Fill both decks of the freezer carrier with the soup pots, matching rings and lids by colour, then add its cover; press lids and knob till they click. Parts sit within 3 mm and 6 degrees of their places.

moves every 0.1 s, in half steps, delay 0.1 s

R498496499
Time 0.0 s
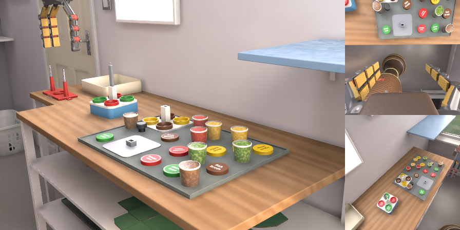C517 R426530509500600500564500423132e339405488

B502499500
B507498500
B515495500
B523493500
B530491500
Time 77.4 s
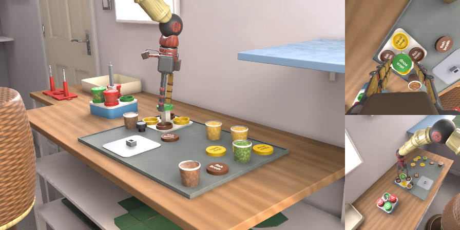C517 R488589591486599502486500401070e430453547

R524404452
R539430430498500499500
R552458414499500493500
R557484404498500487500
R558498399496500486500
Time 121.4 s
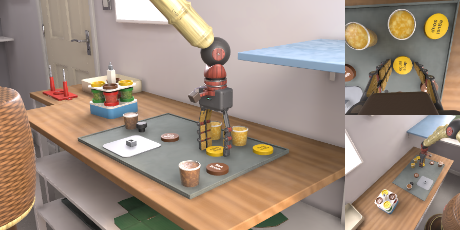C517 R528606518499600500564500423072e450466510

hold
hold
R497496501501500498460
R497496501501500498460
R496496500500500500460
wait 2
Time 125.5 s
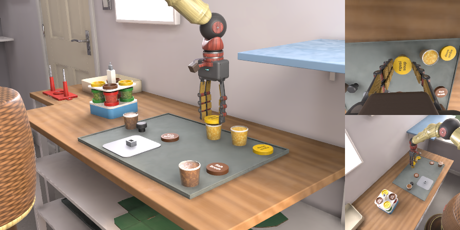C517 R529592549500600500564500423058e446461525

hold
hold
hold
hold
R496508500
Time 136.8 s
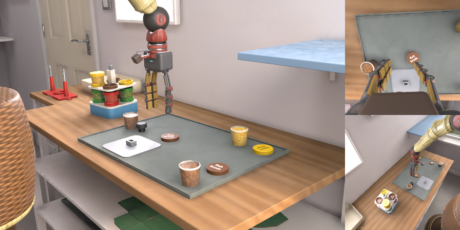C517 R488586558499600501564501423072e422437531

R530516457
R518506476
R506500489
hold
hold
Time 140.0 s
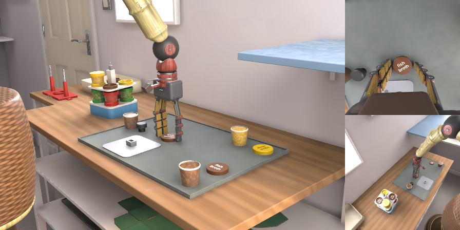C517 R493606551500600500564500423072e435452529

R497498501500500500460
R497496501500500500460
hold
hold
R498496499500500500460
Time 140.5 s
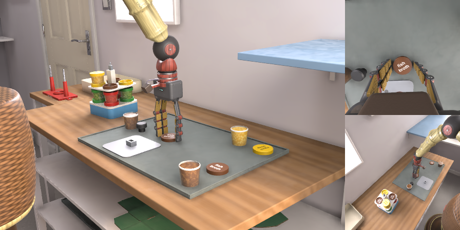C517 R493606551500600500564500423068e435452529

R498498499500500500460
R498498499500500500490
R497498501500500500490
R497498501500500500490e510500508
Re511502506
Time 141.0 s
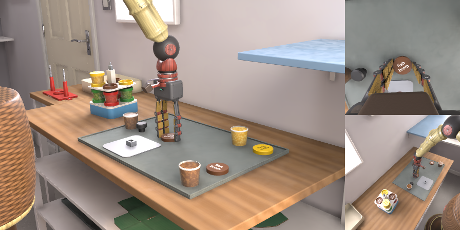C517 R493606551500600500564500423058e435452529

hold
R496488500
R495470502
R485450515
R466438534
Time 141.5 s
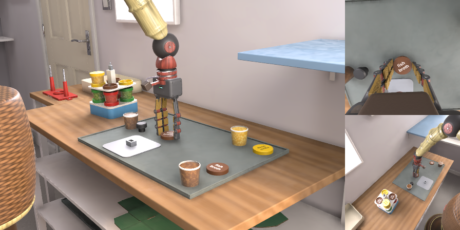C517 R493603552500600500564500423058e435450529

R447440551
R438446564
R432454570
R431458572
R430460569
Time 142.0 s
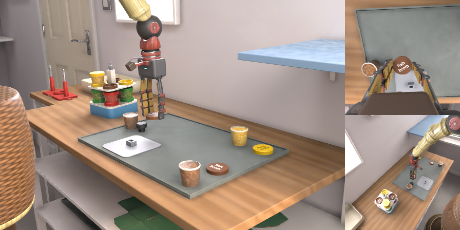C517 R479590566501600500564500423058e423439535

R433460568
R436464563
R445468554
R456476542
R469482531
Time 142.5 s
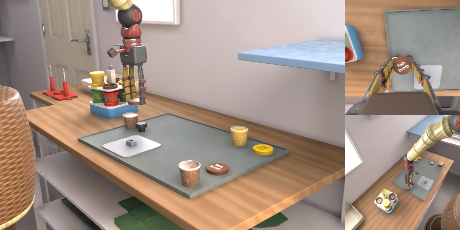C517 R464582582501600500564499423058e411432541

R481488517
hold
hold
hold
hold
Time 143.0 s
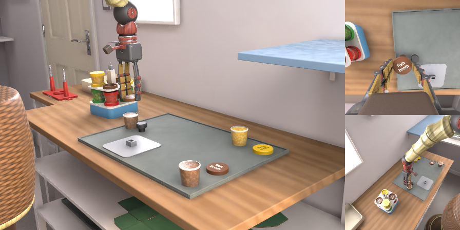C517 R461580585500600500564500423058e408430543

hold
R502498496
hold
hold
R499496497
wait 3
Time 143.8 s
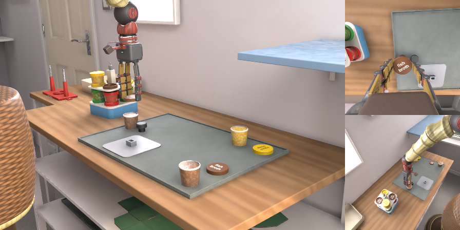C517 R461580585500600500564500423058e408430543

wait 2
R495510493
R490526490
R486544488
R490550490
R493544492
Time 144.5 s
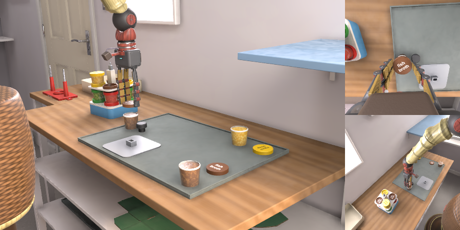C517 R459587584500600500564500423058e409433544

R496532495
R499520497
R499514497
R501506498
hold
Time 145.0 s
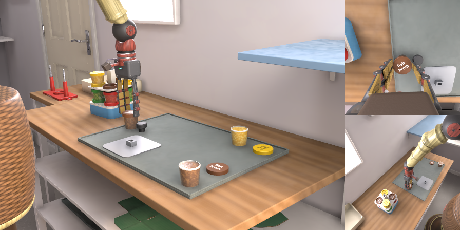C517 R459594583500600500564500423058e412438546

hold
hold
R499506497
R499516497
R499522497
R499530497
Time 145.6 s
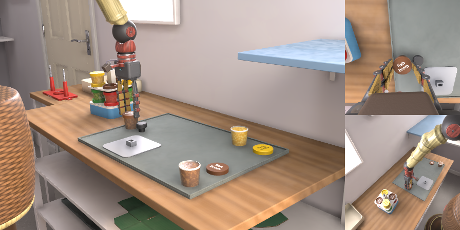C517 R459595583500600500564500423058e413438547

R499530497
R497528496
hold
hold
hold
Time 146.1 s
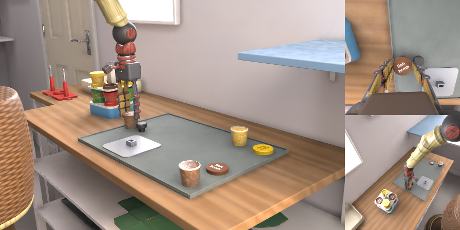C517 R459597584500600500564500424058e414440548

R498500495
R496478498
R495448513
R492422532
R488414555
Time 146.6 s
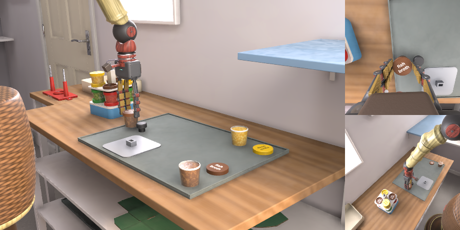C517 R459593585500600500564500423057e412437547

R485420574
R489426587500498500500
R488432589
R488436589502496501500
R488434589
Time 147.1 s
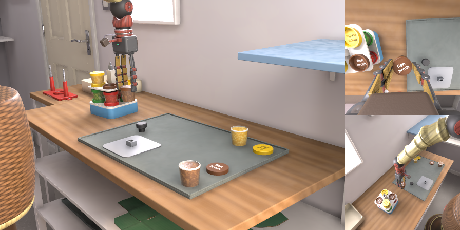C517 R456574603500600499565499424057e403431550

R486434588502496501500
R486434588
R486434588
R486436588502498501500
R485438590
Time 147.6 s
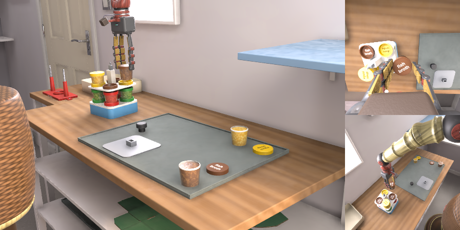C517 R452559627500600500567500425057e398430557

R479444591500496500500
R468458592
R456474588
R449496572503498499500
R448510553
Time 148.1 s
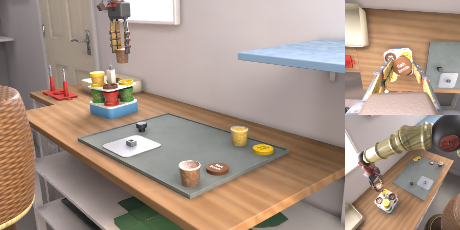C517 R446548650500600499568499427057e395435568

R458516531502498501500
R471514516
R485506506
hold
hold
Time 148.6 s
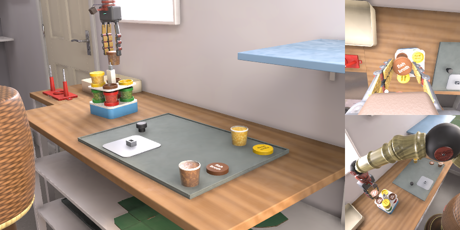C517 R437551659500600499569499428057e392438573

hold
hold
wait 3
R495516493
R491536488
R490558485
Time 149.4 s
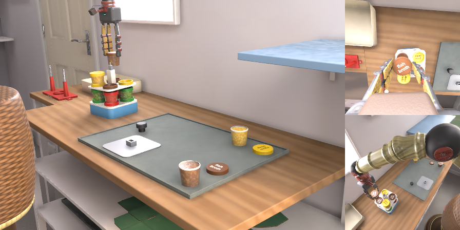C517 R436553659500600500569500428057e392438574

R492560489
R495554493
R499538497
R499528497
R500522496
